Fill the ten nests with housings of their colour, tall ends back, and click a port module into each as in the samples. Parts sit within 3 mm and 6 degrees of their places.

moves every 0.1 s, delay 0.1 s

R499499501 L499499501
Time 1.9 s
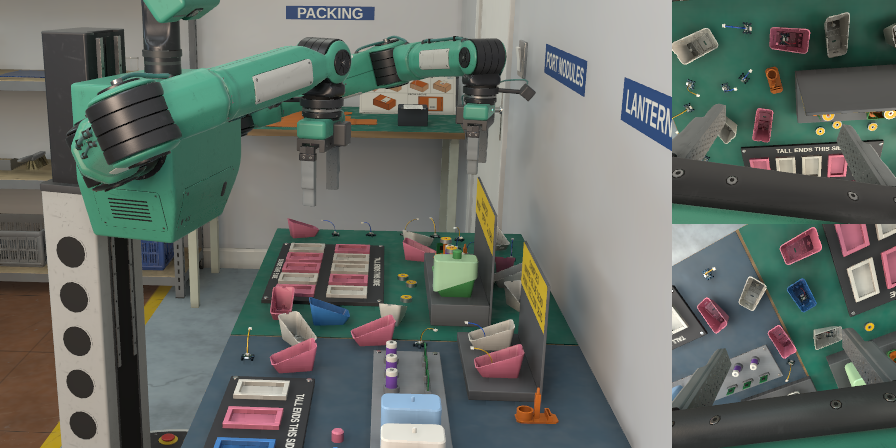C516 R495590602500600499530501595110e436549534 L573595687500600500470500404110e533551772

R499497501 L499497501
R499492500e501494500 L499492500e501494498
R499486500e501487500 L499486500e501487498
R499481501e502482500 L499480501e501482498
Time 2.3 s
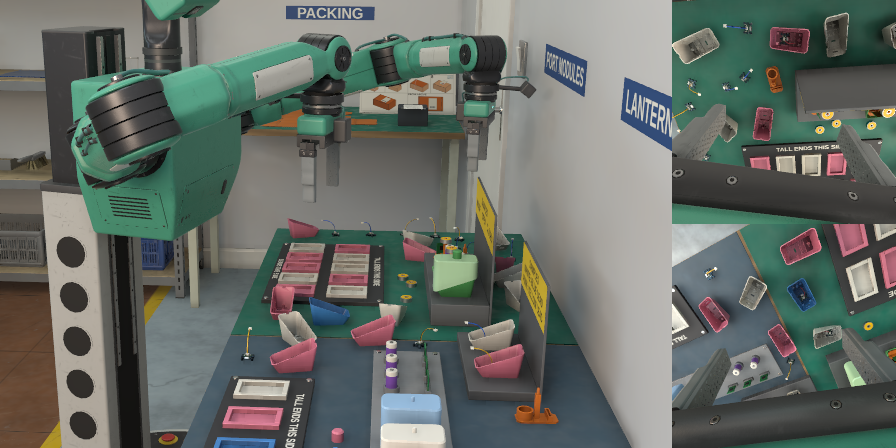C516 R495588602500600499530501595110e436547534 L573592687500600500470500404110e533550772

R499476501e502479501 L499476501e501479498
R499473501e502477501 L499473501e500478497
R499475501e501479501 L499476500e501479498
R499479500e502481500 L499479500e501481498
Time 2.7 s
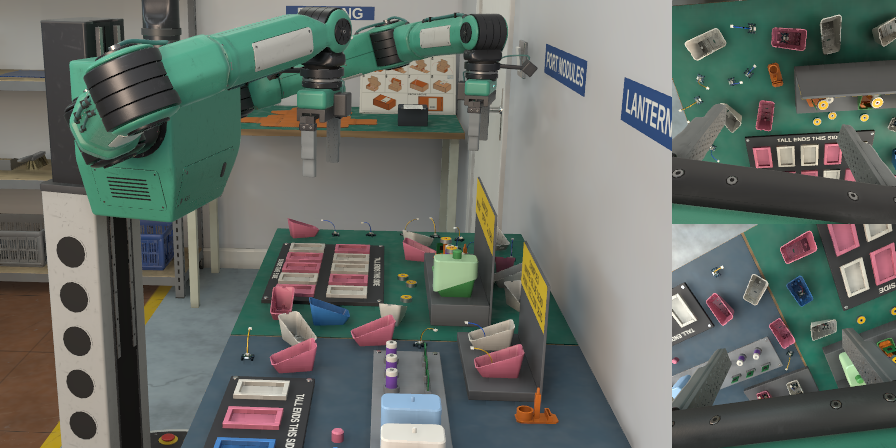C516 R495577602500600499530501595110e436538534 L573582687500600500470500404110e533540772

R499478500e502480500 L499478501e501480498
R499479501e501479500 L499478501e501480498
R499479501e501479501 L499479501e501480498
R499480501e502481500 L499480500e501481498
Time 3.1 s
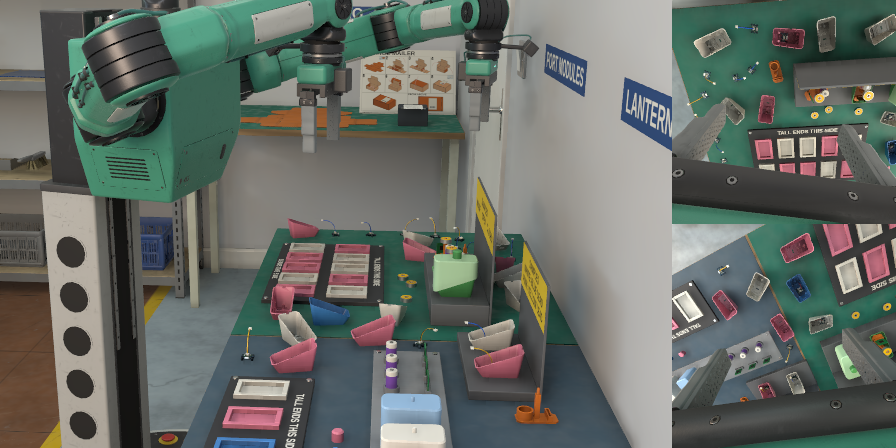C516 R495569602500600500530501595110e436528534 L573574687500600500470500404110e533531772

R499478501e502480500 L499478500e501480498
R499477500e501479500 L499477501e501479498
R499478500e501479500 L499478501e501480498
R498480501e501480500 L499480501e501480498
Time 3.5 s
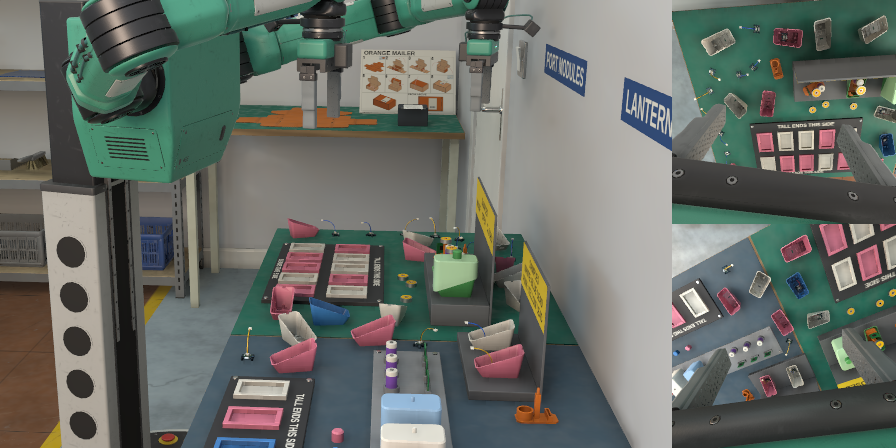C516 R496558602500600500530501595110e436519534 L573563687500600500470500404110e533522772

R499484501e502481500 L499484500e501481498
R499490501e502488500 L499489501e501488499
hold
hold
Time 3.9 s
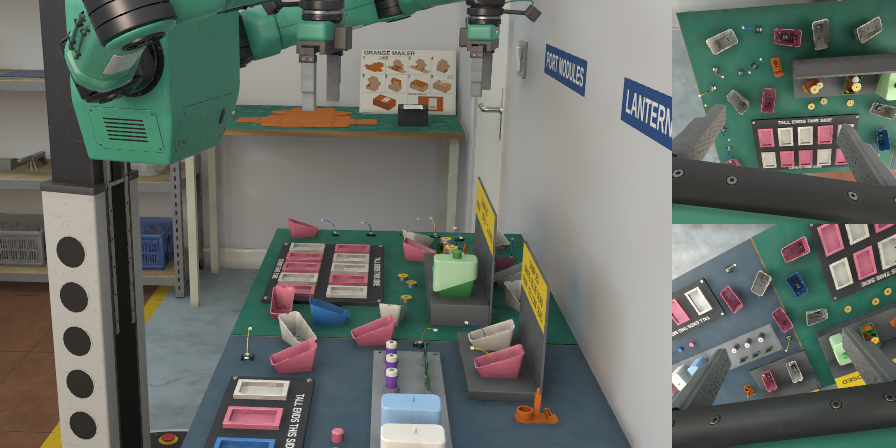C516 R495553602500600499530501595110e436511534 L573557687500600500470500404110e533514772

L498499500
hold
hold
R496508503500503500460 L503506495500504500460
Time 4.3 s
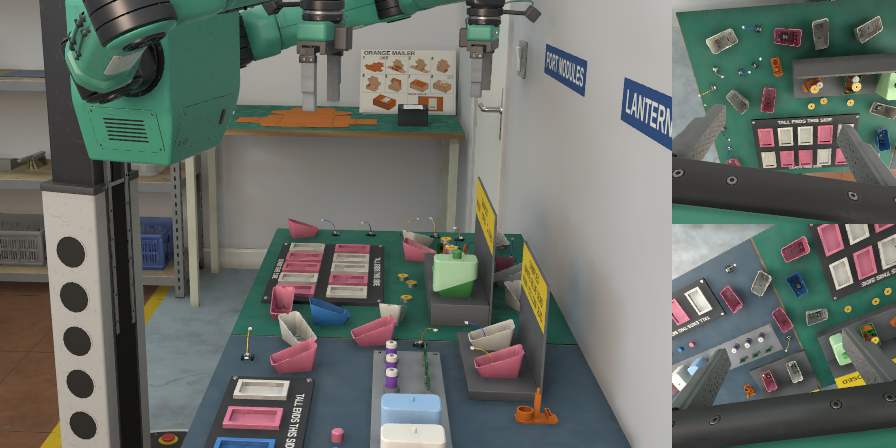C516 R495553602500600500530501595110e436511534 L572557687500600500470500404110e533514772

R494521506500507500460 L507516488500509500460
R491536509500513500460 L512528480501517500460
R488547512500519500473e504513498 L517535474501525499477
R486553513500525500500e506515499 L518540471501532499500
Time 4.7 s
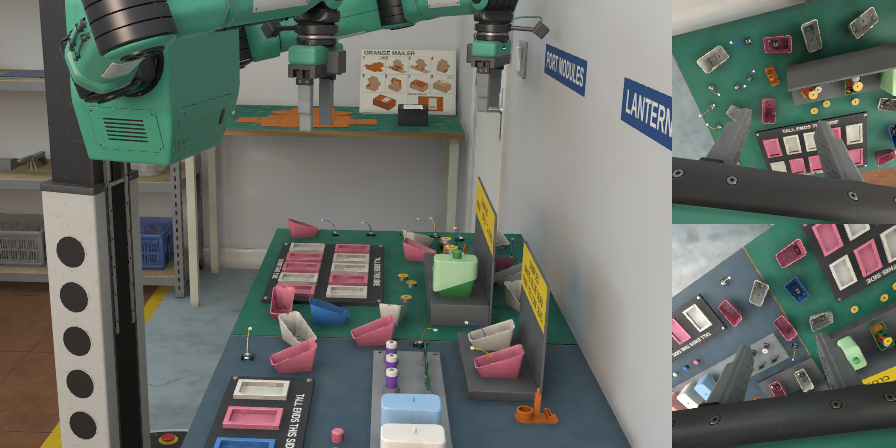C516 R493565606500600499545501590054e436515533 L577567681500600501452501412053e536518766

R486554514500529500500e509518499 L517541472500536498500
R485555515500531500500e512521500 L516542474500538498500
R485555516500532500500e514522501 L516543476500539498500
R486555515501533499500e514525503 L514543479500536498500
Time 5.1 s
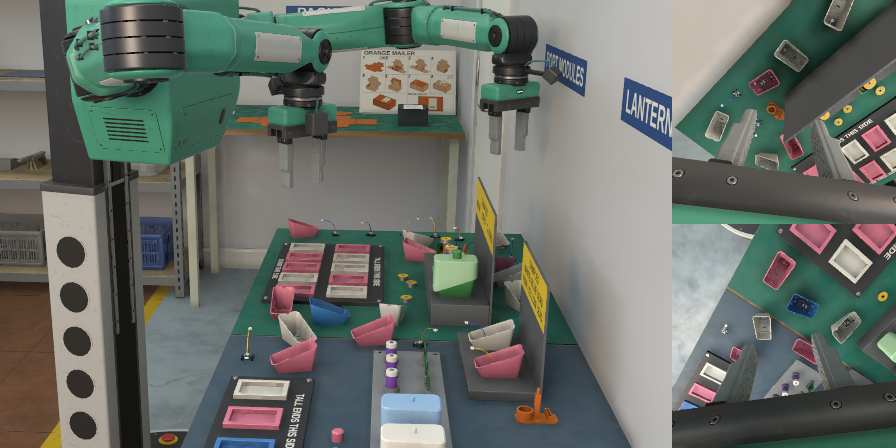C516 R487590611499600499579501562053e440522533 L585586668502600501413502451053e540527752

R486555514500533499500 L511543483500532498500
R486555514500530500500 L505540491500526498500
R487554514500527500500 L501537498500520499500
R489548512500522500500 L500528501500513499500e499512496
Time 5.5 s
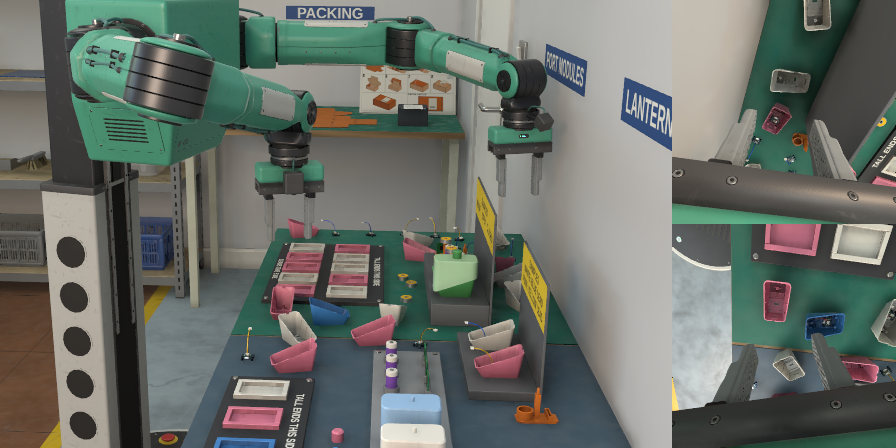C516 R481615617499600500598501519053e447535535 L589605662504600500400504494053e541538743

R492539509500516500500 L499518501500507499500
R495528505500511499500 L499507501
R497518503501506499500
R499508501
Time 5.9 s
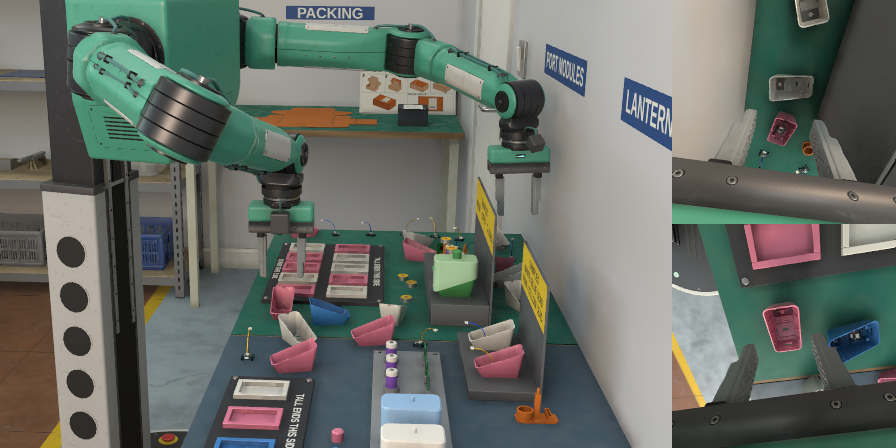C516 R478631620500600500600500496053e451547537 L589612662505600500400505503053e540542742

R499502500
L499499501
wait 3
R499498501 L498498501
L498498502
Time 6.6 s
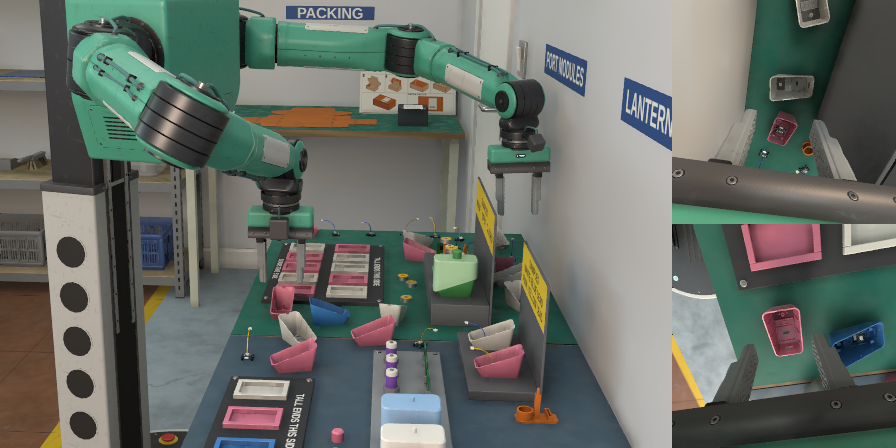C516 R478632620500600500600500496053e450549537 L589612662505600500400505503053e540542742

hold
R499499501
hold
hold
R500506500 L502503501500500500494
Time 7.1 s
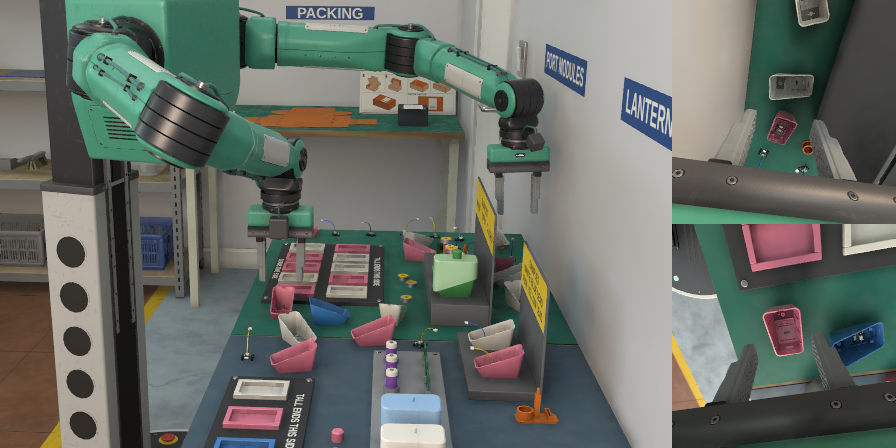C516 R478632621500600500600500496053e450549537 L589612662505600500400505503053e540541743

R500514500499501500500e505504502 L505508501
R499520500 L505511501
R500522501500500500500 L503513501
R499519501 L501515501
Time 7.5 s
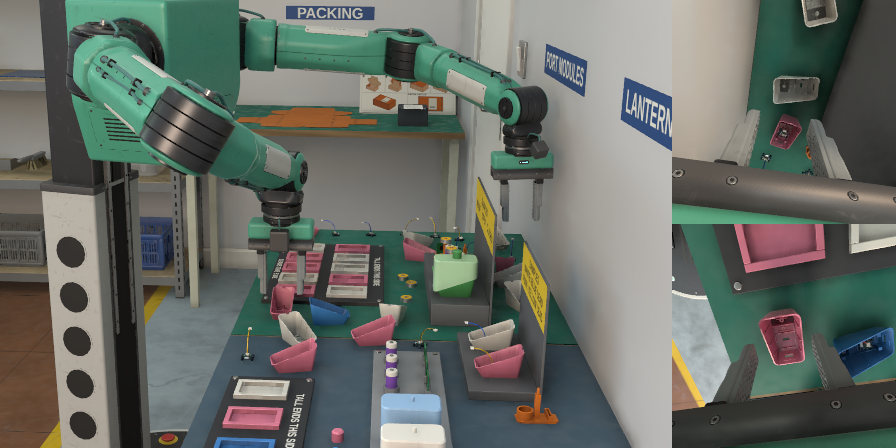C516 R478639620500600500600500495053e452551538 L591616662505600500400505503047e540544741

R499513501 L499518501
R499506501 L499520501e498510495
L499523501e498511493
L499524501e497514494
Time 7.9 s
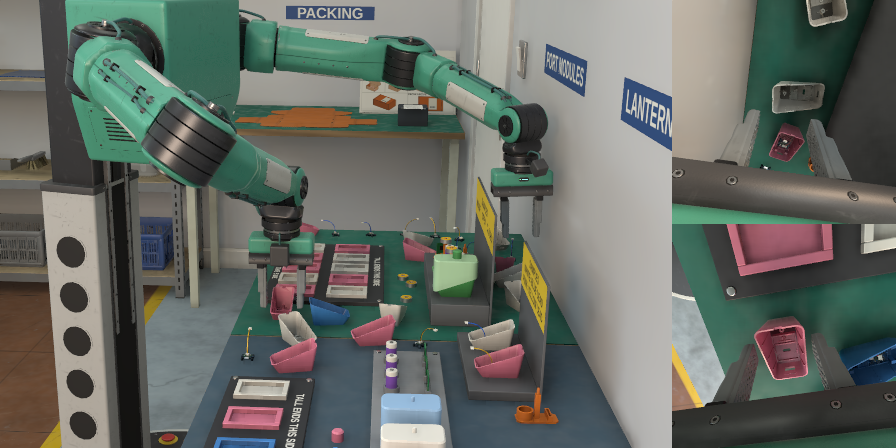C516 R478644620500600500600500495053e452555539 L591624662505600500400505503047e540548740

L499524501e497515494
R499499500 L499525501e497515492
L500523501
L499519501
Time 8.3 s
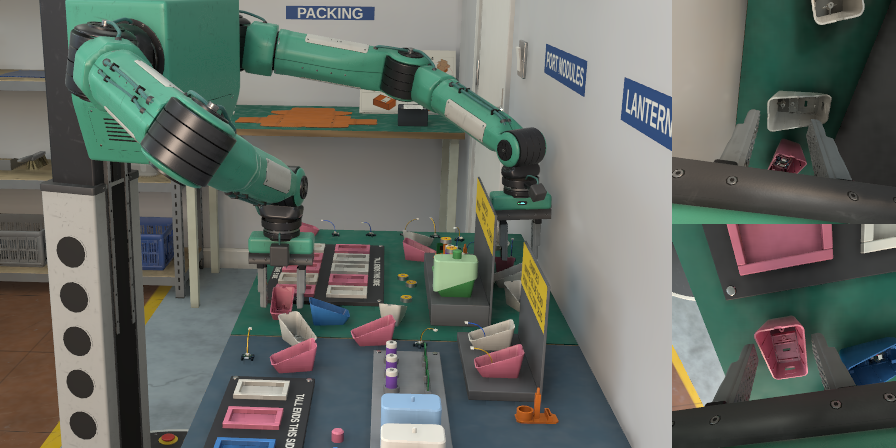C516 R478644620500600500600500495053e452555539 L591636662505600500400505503047e539554738

L499513500
L499506501
hold
L499499501
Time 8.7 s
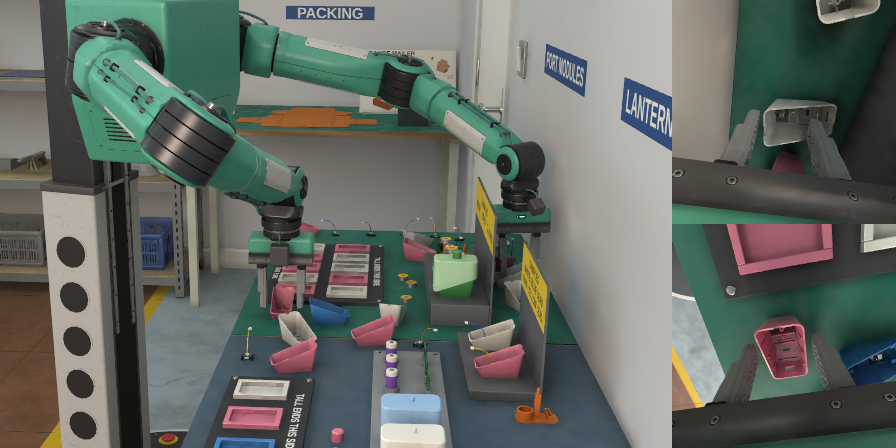C516 R478644620500600500600500495053e452555539 L591641662505600500400505503047e538558736

hold
R499499501500500500482 L499499501499500500460
L499499501499500500460
L499499501500500500465
hold
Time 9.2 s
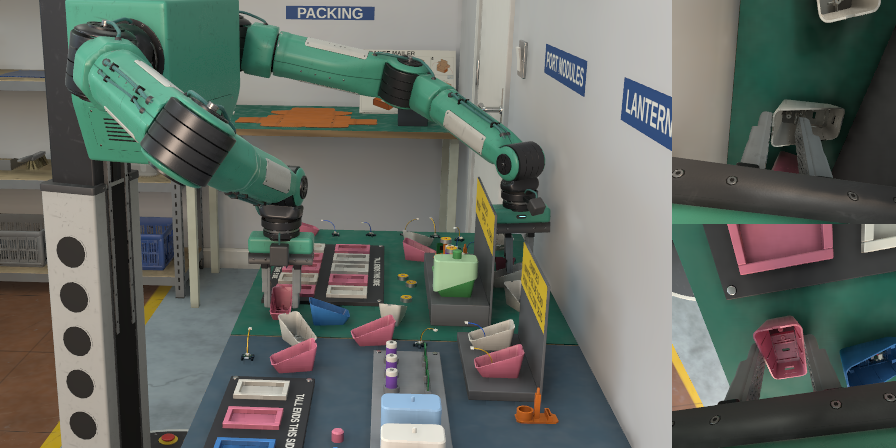C516 R478644620500600500600500495038e452555539 L591641662505600499400505503013e538558737

hold
L500503501500500499500
hold
hold
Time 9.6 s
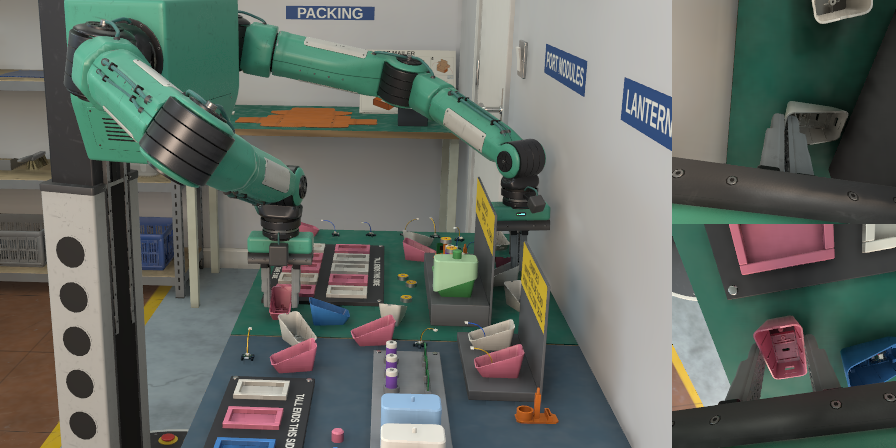C516 R478644620500600500600500495038e452555539 L591640662503600500400503503001e538557736

hold
R500490501 L501494501
R500479500 L501483501
R500469500 L500474502
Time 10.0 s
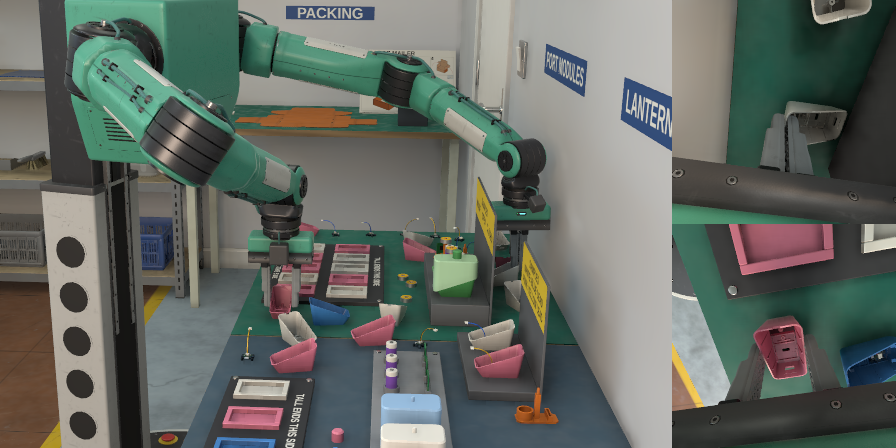C516 R478643620500600500600500495038e452554539 L591639662503600500400503503001e538557736

R499463502500503500500e499479497 L499467501e503482504
R499464507500515500500e504483500 L499465500e502481501
R501471514500528500500e510492505 L499466501e502483502
R504481521500537501500e518503511 L499468501e502485501
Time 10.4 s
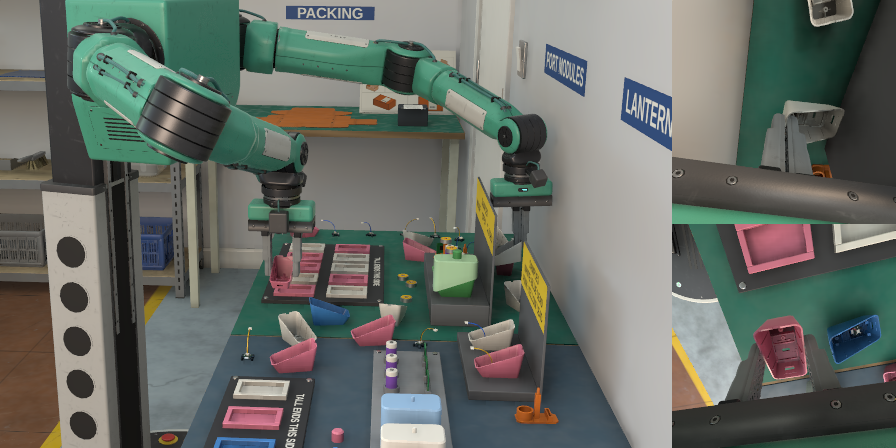C516 R478628621500600500599500485038e451547537 L591626662505600500400505503000e540549740

R505488525500543501500e523509516 L500467500500500501500
R504494527499545500500e525512517 L499466501
R504498528499545500500e525517520 L498466501500500501500
R504502528500544500500e522519520 L498466501
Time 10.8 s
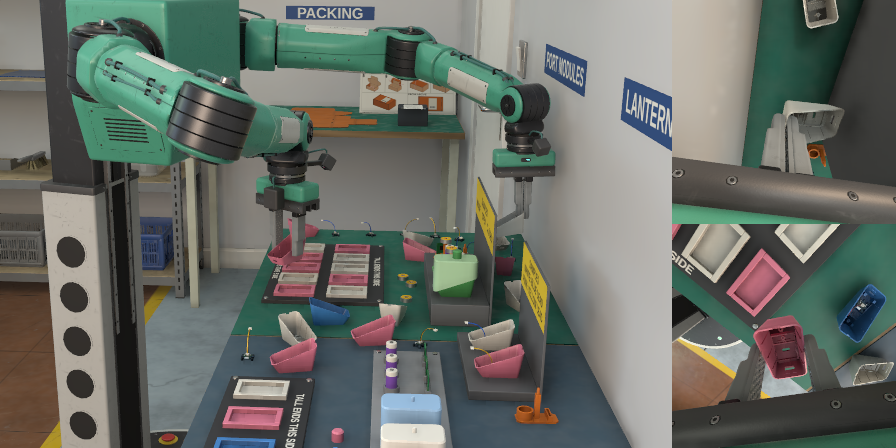C516 R481622631500600500571500430038e461549543 L591612662504600500400504503000e540542741

R504506526500542500500e519519519 L499467501500501502500
R504510522500537500500e514521516 L499466500
R502513517500530500500e509521514 L498467500500500501500
R501513510500521500500e503517507 L495468502500500501500
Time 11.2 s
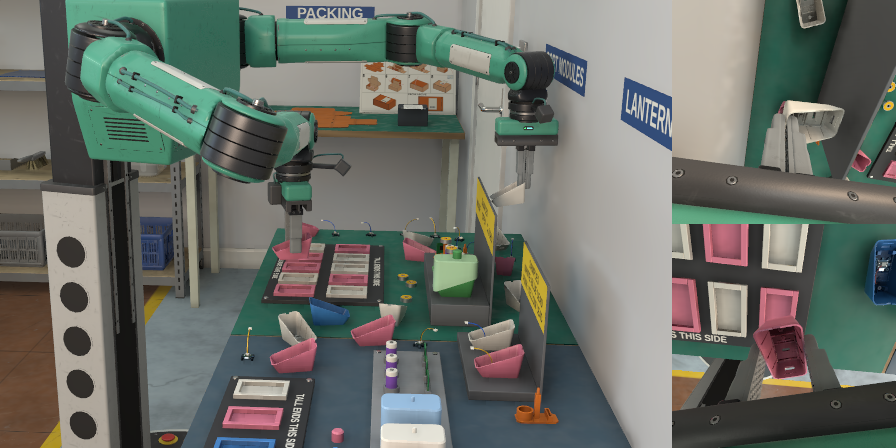C516 R483625642500600500516500401038e469558552 L591597662502600500400502504000e540535742

R500512504500513500500e500511504 L491468504500500502500
R499506502 L480473508500500502500
R499501501500501499500 L467477513500500502500
L455485520500500503500
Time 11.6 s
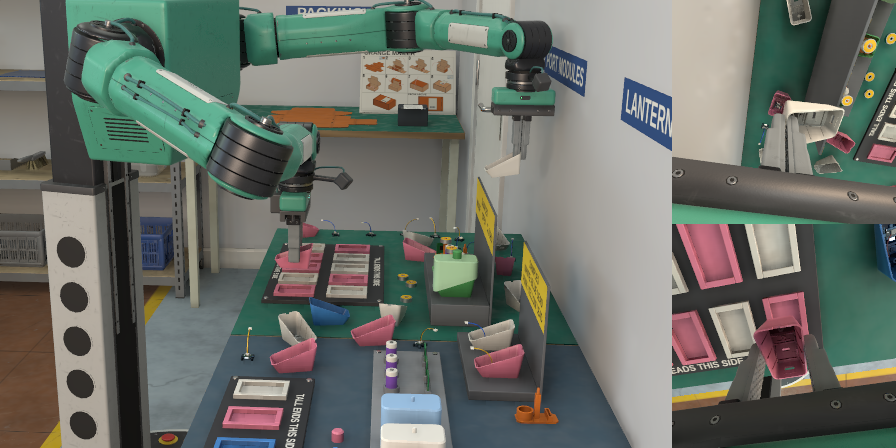C516 R483630645499600500494500400038e470563555 L588585663500600500400500504000e540528746

R499499500500500500500 L447490524500500503500e496495537
L443494525500500504500e494497538
L441497525500501504500e493498535
R499500500 L441500525501501504500
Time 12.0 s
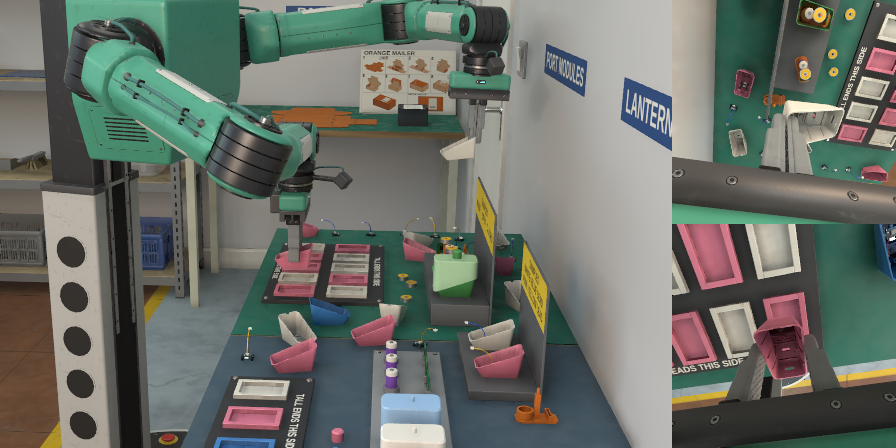C516 R483630645500600500494500400038e470563555 L565579673496600499400496504000e538526763

L442501524501500504500
L441503524500500505500
L443504524500501505500e491503527
L449509522501501504500e492501522
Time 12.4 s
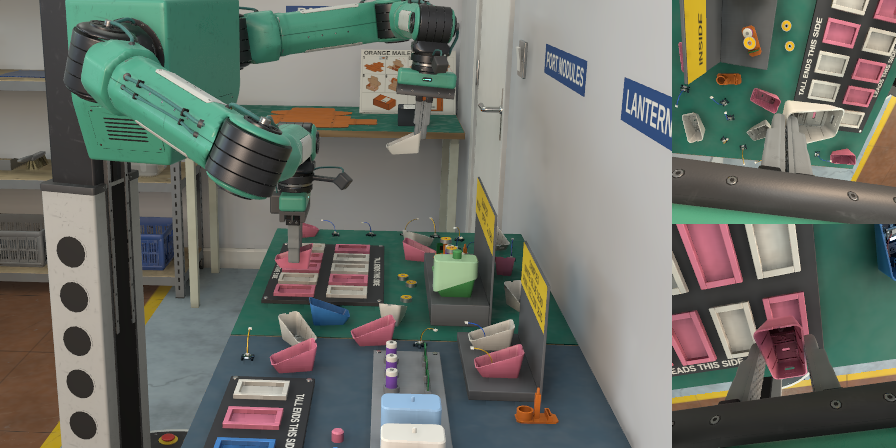C516 R483630645500600500494500400038e470563555 L540579684491600500400491505000e534526777

L456514518501500503500
R499499500 L467522513500500503500
L477529508500500503500
L488539505500500503500
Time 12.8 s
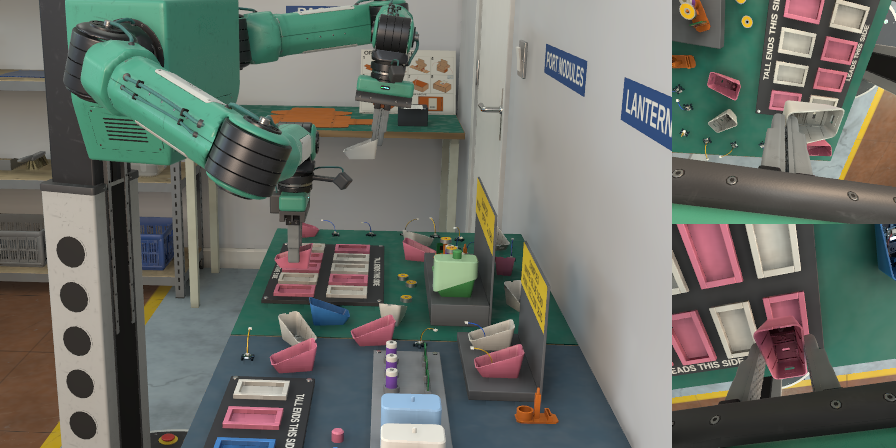C516 R483630645500600500494500400038e470564555 L521586692487599500401487506000e531529785

L495548501500500502500
L498554500501500502500e503526495
L498555500500501502500e502525494
L498549500
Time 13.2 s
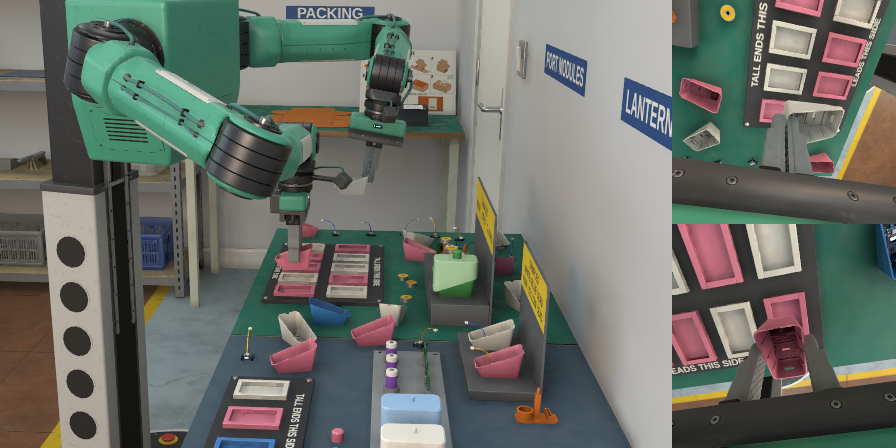C516 R483630645500600500494500400038e470564555 L518607693483599501402483505000e532539785

L499539501500500501500
L499528501
L499517500
L499508500
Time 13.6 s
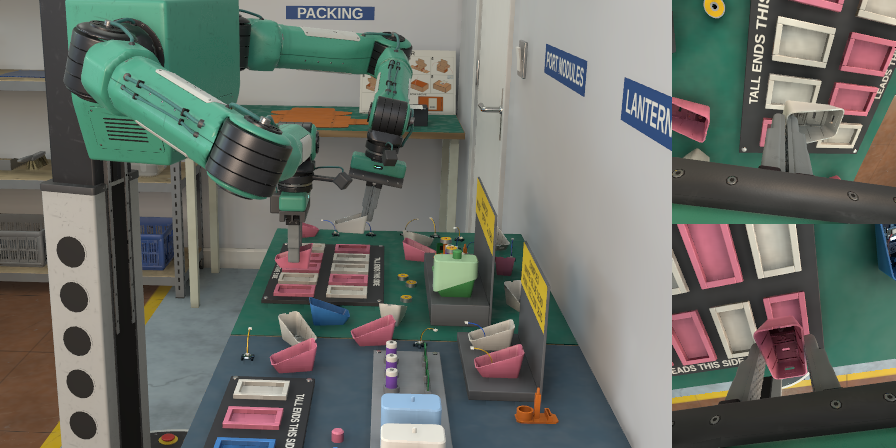C516 R483630645500600500494500400038e470564555 L518625694481598501402481506000e532549784

hold
hold
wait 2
R499500499 L499499499
hold
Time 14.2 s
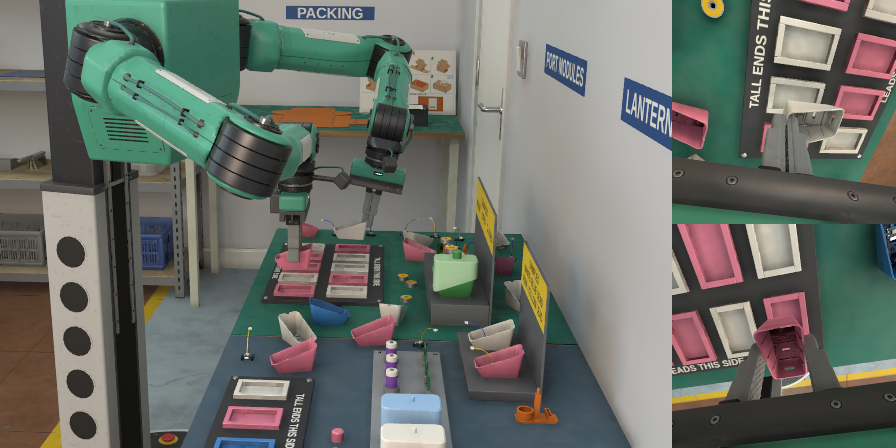C516 R483630645500600500494500400038e470564555 L518627694481598501402481506000e532550784

L499499499
hold
hold
R500509498501501499500 L499509500500500498500
R501519496 L500519500500500497500
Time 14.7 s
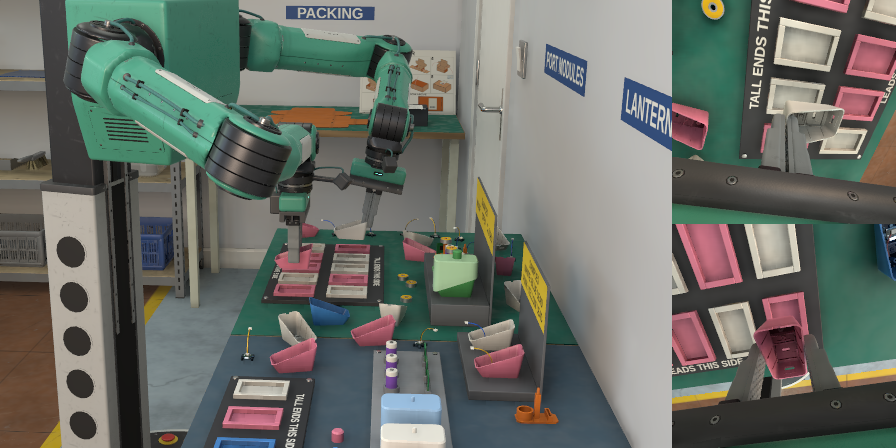C516 R483630645500600500494500400038e470564555 L518627693481598501402481506000e532550783

R500523496500501499500 L500524500500500498500
R500523498 L500523500
R499518500 L499517500e501506495
R499511501 L499509500
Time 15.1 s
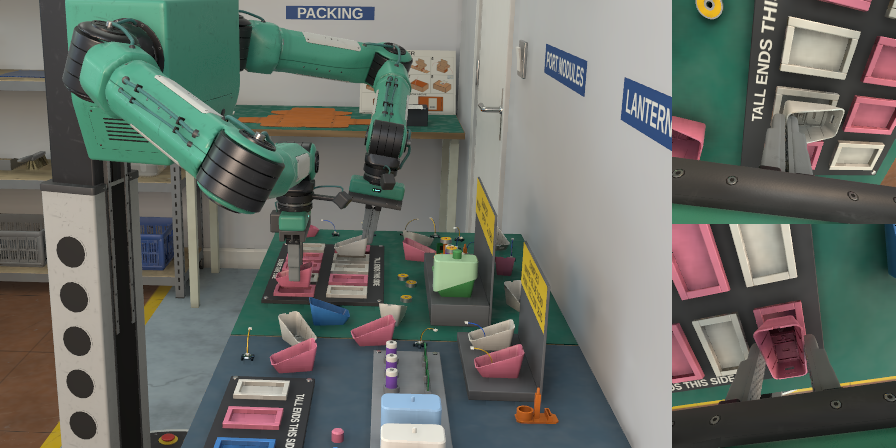C516 R484640643501600500493500400038e467569554 L518637693484599501401484506000e531555782

L499504500
R499501500
hold
hold
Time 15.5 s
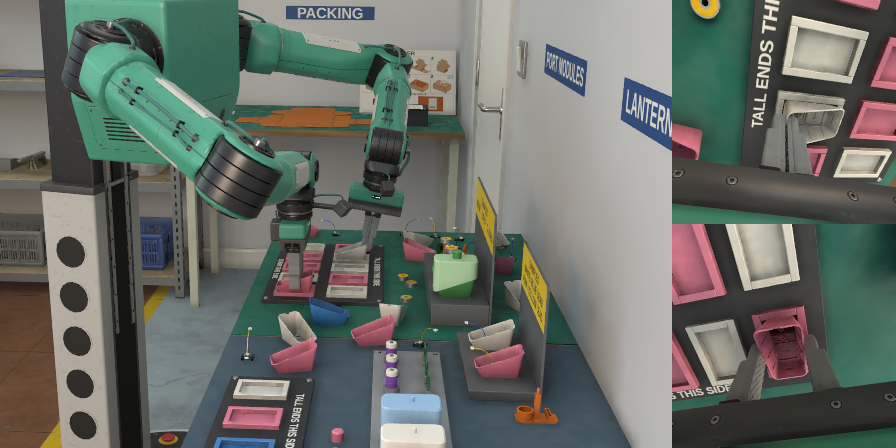C516 R484642644501600500493500400038e467571555 L518639693484599501401484506000e532555781

R500499500 L499499500
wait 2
R499500500
R499500500500500500515 L499499500500500500540
L500500500500500500540
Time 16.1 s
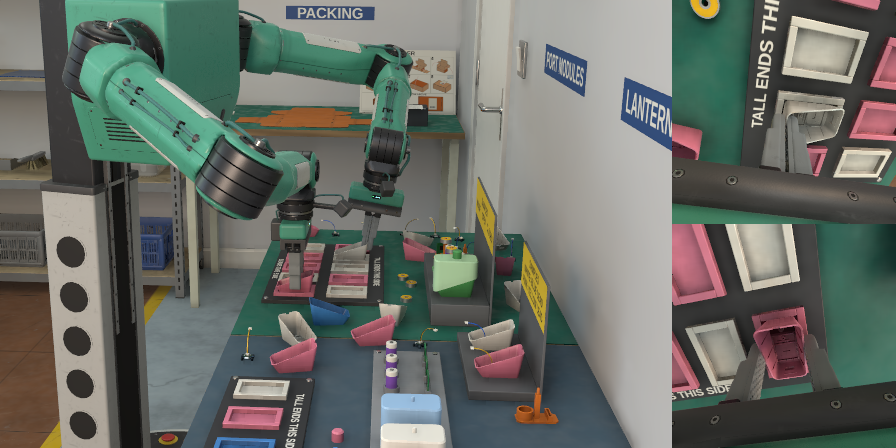C516 R484642644501600500493500400038e467571555 L518639693484599501401484506000e532555781

L500500500500500500540
L499499500500500500523
hold
hold
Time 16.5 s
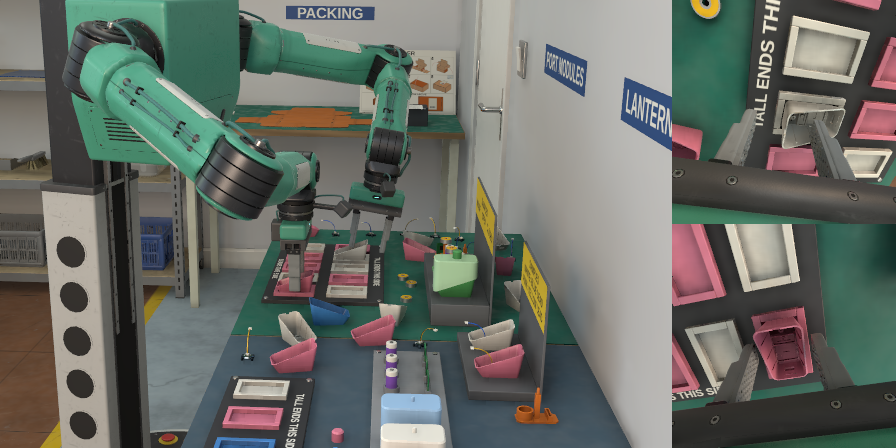C516 R484643644501600500493500400053e467571555 L519639693484599501401484506053e532555781

R499495500 L499496500
R498486500 L499487500500500499500
R498476498 L501478501
R499468494500499499500 L507472504500499499500
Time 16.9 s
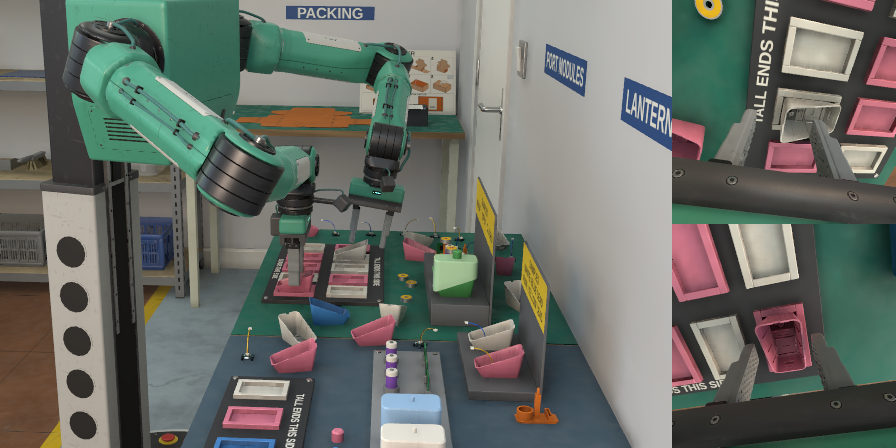C516 R484638644501600500493500400053e467569554 L519636693485599501401485506053e532554782

R500467484500498500500 L517472508500497499500
R500473469500497500500e478473474 L531477515500495498500
R501482455500496500500e464473466 L543484520500494498500
R501489444500495500500e450477463 L550489523500493497500
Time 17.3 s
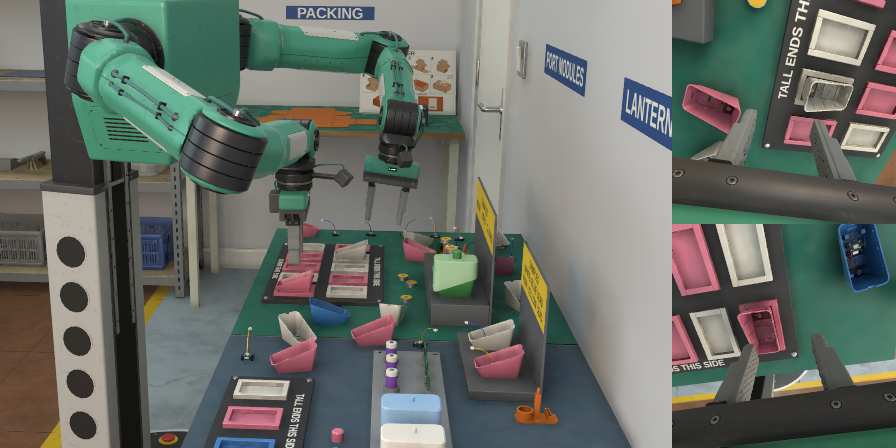C516 R484626633501600500496501400053e462560547 L529625698487599500401487501053e530548787

R501493437500495501500e442479464 L554494525500491496500
R501496435500494500500e440481470 L555497527501490496500
R501498436499493500500 L555499527501491496500
R501500436499493500500 L556500527501491495500
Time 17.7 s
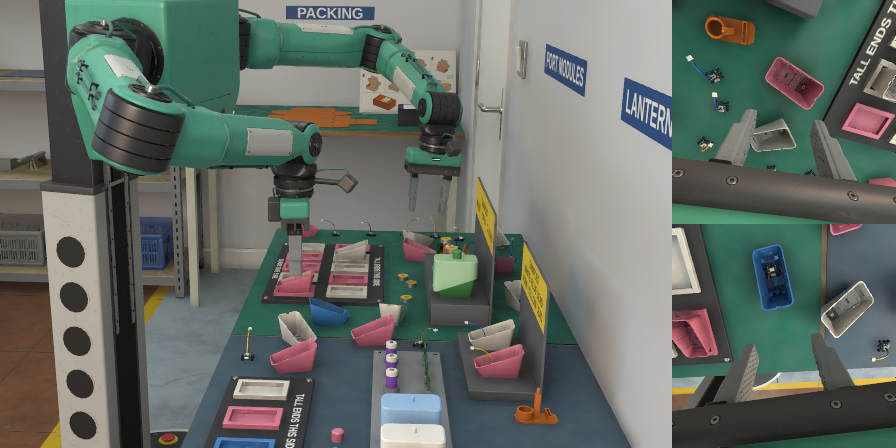C516 R485623606501600501505501400053e438550531 L554623709492600499401492487053e526545795

R502502436499493500500 L556503527501490496500e502498497
R501504437499494500500 L554505526501491496500
R501508441500495500500 L550507524501493496500
R500512451500496500500 L541512520501495497500
